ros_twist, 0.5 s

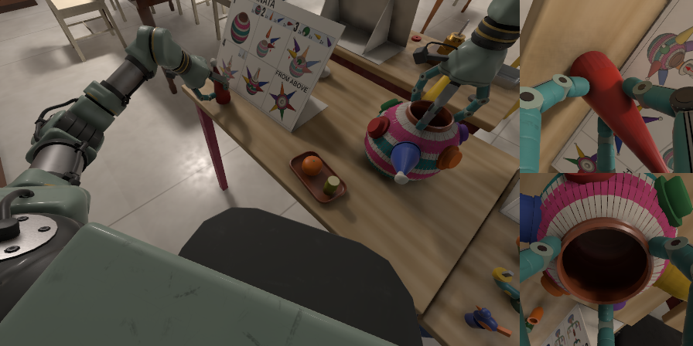R 592 -205 176, 0 0 -100, 91 -42 0, 89, tips 0 -55 146, 45 25 147, -45 25 147. L 652 381 61, 58 -25 -78, 70 64 32, 39, tips 0 26 146, 24 -14 145, -25 -15 146. Base. Head 20 56. Camera 92 25 511, 52 19 -83, 34 -94 0

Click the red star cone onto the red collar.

right_twist: {linear: {x: 0.000, y: 0.000, z: 0.000}, angular: {x: 0.00, y: 0.00, z: 0.00}}
right_gripper: {position: 0.075}
right_thumb: {thumb_x: 0.000, thumb_y: 0.000, thumb_z: 0.000}
right_index: {index_x: 0.000, index_y: 0.000, index_z: 0.000}
right_middle: {middle_x: 0.000, middle_y: 0.000, middle_z: 0.000}
left_twist: {linear: {x: 0.000, y: -0.003, z: 0.086}, angular: {x: 0.00, y: 0.00, z: -0.02}}
left_gripper: {position: 0.016}
left_thumb: {thumb_x: 0.000, thumb_y: 0.000, thumb_z: 0.000}
left_index: {index_x: 0.005, index_y: -0.002, index_z: 0.003}
left_middle: {middle_x: -0.003, middle_y: 0.004, middle_z: 0.000}
cmd_vel: {linear: {x: 0.000, y: 0.000}, angular: {z: 0.000}}
head: {pan: 0.00, tilt: 0.00}
